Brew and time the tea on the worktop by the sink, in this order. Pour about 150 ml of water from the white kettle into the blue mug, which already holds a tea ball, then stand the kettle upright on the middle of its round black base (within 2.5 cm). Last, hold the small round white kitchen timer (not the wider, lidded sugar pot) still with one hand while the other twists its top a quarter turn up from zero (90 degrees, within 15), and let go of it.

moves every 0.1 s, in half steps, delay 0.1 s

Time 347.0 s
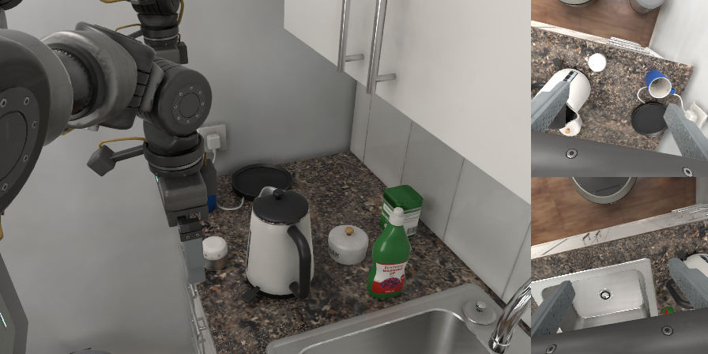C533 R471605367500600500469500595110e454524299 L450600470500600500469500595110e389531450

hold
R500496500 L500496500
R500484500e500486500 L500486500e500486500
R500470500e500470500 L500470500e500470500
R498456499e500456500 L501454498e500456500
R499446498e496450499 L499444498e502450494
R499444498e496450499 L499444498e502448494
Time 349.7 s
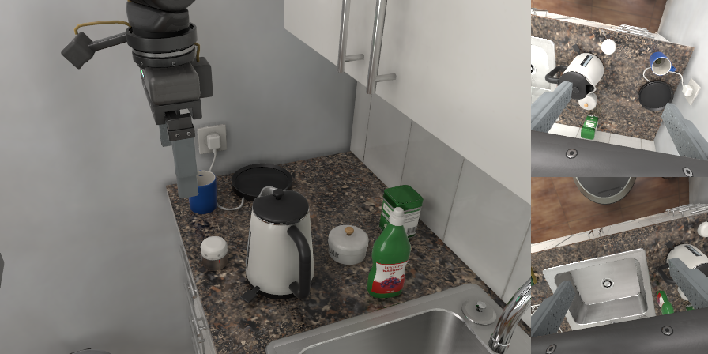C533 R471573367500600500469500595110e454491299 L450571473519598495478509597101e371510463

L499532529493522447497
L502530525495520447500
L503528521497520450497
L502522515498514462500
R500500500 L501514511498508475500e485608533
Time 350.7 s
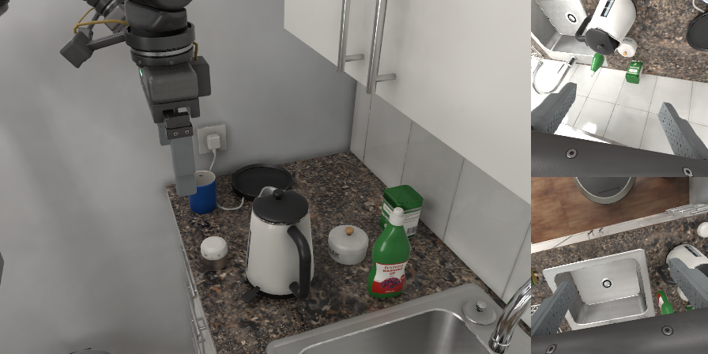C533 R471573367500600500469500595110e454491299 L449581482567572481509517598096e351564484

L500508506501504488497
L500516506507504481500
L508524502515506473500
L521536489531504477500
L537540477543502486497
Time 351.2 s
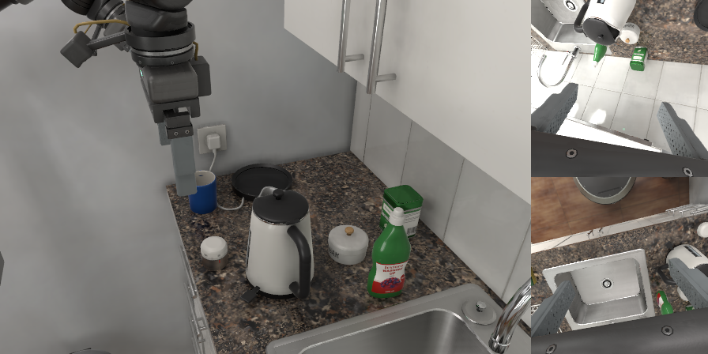C533 R471573367500600500469500595110e454491299 L451585483576562483516508598093e339561479

L549542463550500499500
L554544460554498506500
L546536467545498508500
L531524477531498506500
L519516484521498508500
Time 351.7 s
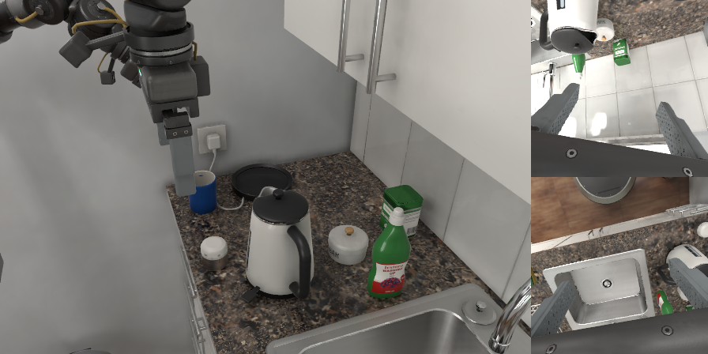C533 R471573367500600500469500595110e454491299 L462595475576564508516469594090e356571486

L512514487517498507497
Re500500500 L514514485517500507497e565516511
Re500500500 L519514484517500507500e550486507
Re499500502 L521514483516500508500e545468503
L519514484516500508500e539460500
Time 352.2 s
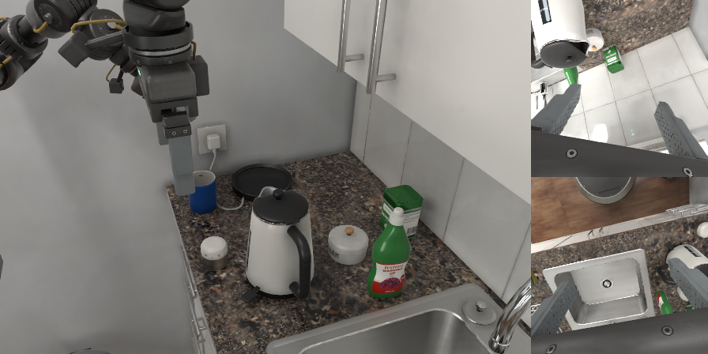C533 R471573367500600500469500595110e454491299 L466598472572566519517456588087e371573488

L517514484516500510500e539450500
L514514485516500510500e539450500
L514514485514500510500e543446495
L515516483516500510497e550444492
L525522476523502516500e582420480
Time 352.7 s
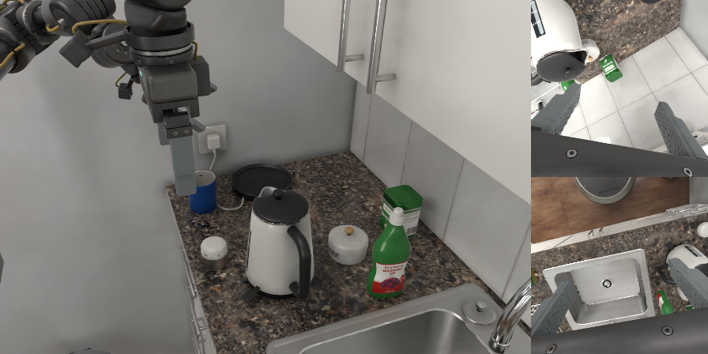C533 R471573367500600500469500595110e454491299 L470602468567569527522447582087e381561488

L538532467531502525500e624388460
L546538460535502532497e658374434
L547542456533504538497e667388410
L546542452531504539500e665412393
L544544452527506540500e651430383
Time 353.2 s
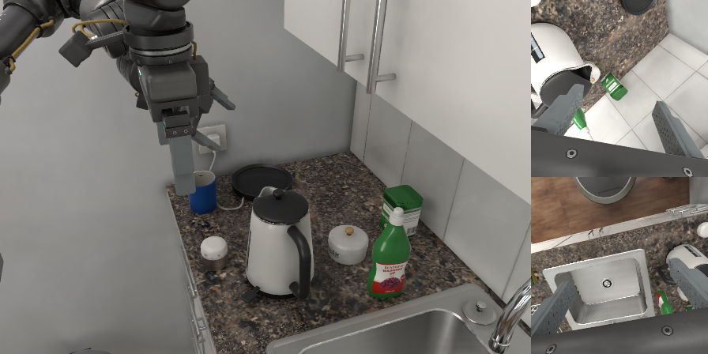C533 R471573367500600500469500595110e454491299 L480610459551574544538435566081e417535471

L543542454522506541500e634446378
L543542454517508544497e616462375
L546542452514508543500e602486386
L546542450512510542500e590512402
L547544448505510543500e580530416
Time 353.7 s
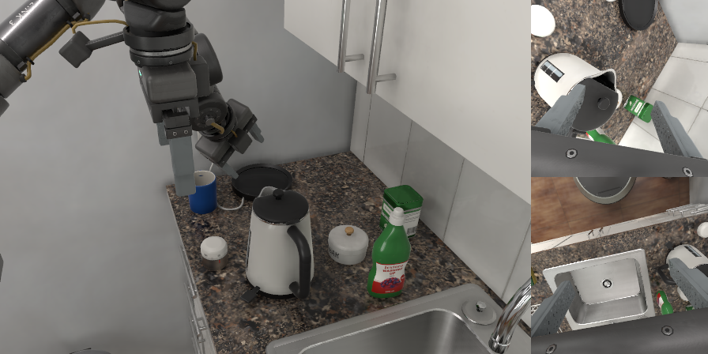C533 R471573367500600500469500595110e454491299 L491621448526580555564443552078e445528443

L545544448501510544496e572534416
L547546446497512543500e569538413
L550550443495514542500
L556556438491516541500
L559562435485518542496
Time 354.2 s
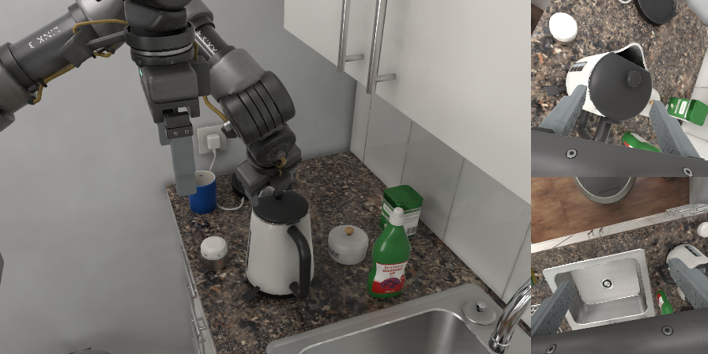C533 R471573367500600500469500595110e454491299 L503633435501585552585472545074e463540422

L555558440482516537500
L549550447484514531500
L532532465489510518500
L515516483494506507500
hold
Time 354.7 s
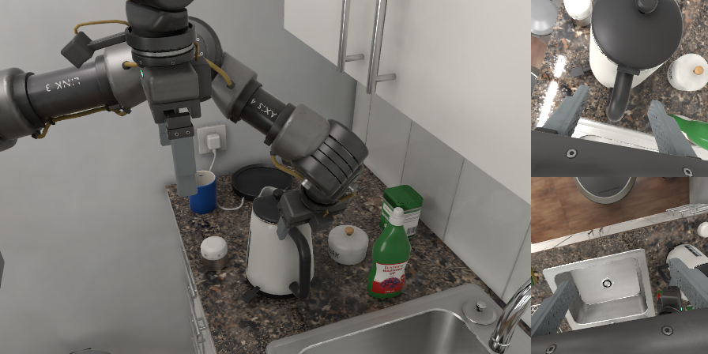C533 R471573367500600500469500595110e454491299 L515645422483589543593500536070e472556404

hold
hold
hold
hold
L503498497
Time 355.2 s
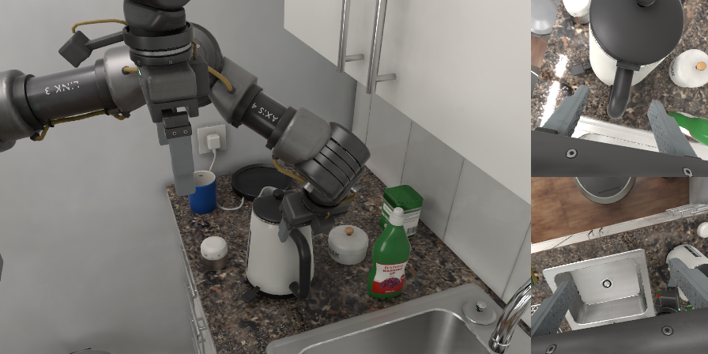C533 R471573367500600500469500595110e454491299 L515645423484589542593500536070e472556405

hold
hold
hold
hold
hold
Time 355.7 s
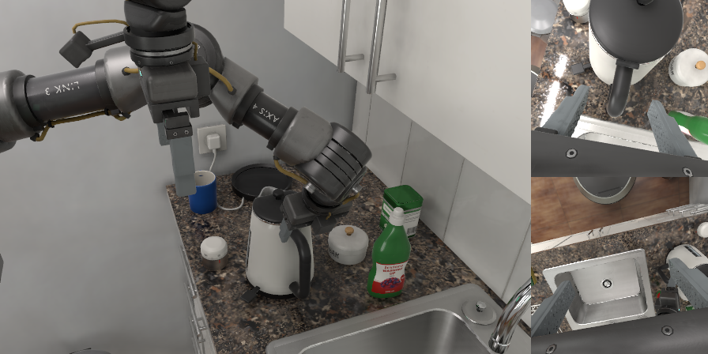C533 R471573367500600500469500595110e454491299 L515644422484589542593500536070e472556404

L498520506496500499495
L494540513493500496487
L491558520489500495500
L492566523487502494493
L492564523486502496500
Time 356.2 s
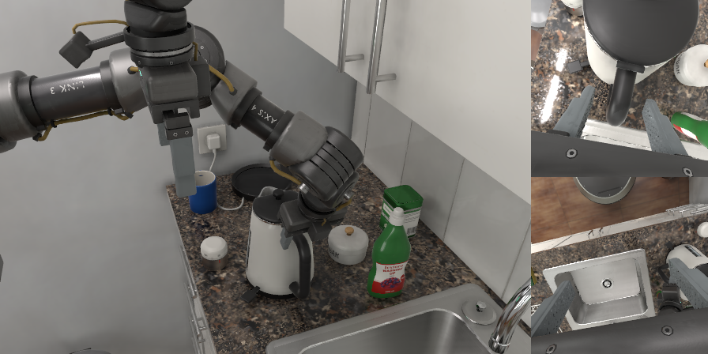C533 R471573367500600500469500595110e454491299 L514654426487592537594500535051e471560413

L493554519488500497497
L494540513491500496500
L496532509493500496500
L496524507e495524526
L497520505496500499500
